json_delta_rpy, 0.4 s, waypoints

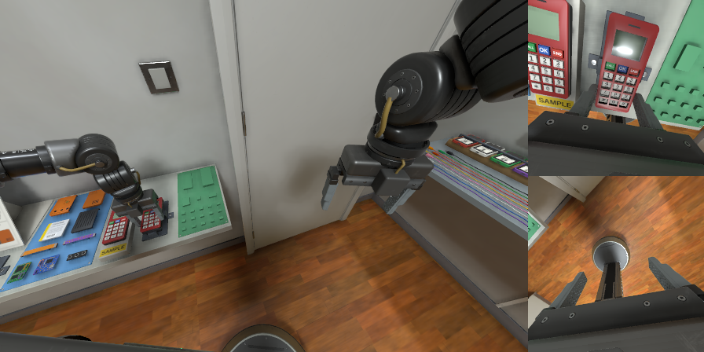R 353 -158 320, 0 0 -100, 0 -100 0, 110. L 449 436 51, 0 0 -100, 41 -91 0, 64. Camera 132 6 594, 72 5 -69, 7 -100 0

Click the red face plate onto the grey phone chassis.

{"right": {"position": {"x": -0.1, "y": -0.1, "z": 0.0}}, "left": {"position": {"x": -0.6, "y": 0.1, "z": -6.8}, "grip": 0.49}}
